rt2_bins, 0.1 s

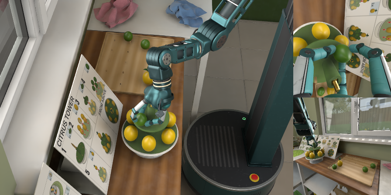R 497 408 181, 44 11 -89, 79 -52 33, 36, tips 0 -25 151, 23 13 152, -23 14 152. Base. Camera 504 1354 1320, -1 -68 -74, -100 -2 4

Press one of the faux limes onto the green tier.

0 128 128 129 129 127 128 219 128 128 128 128 128 128 128 128 128 128 128 128
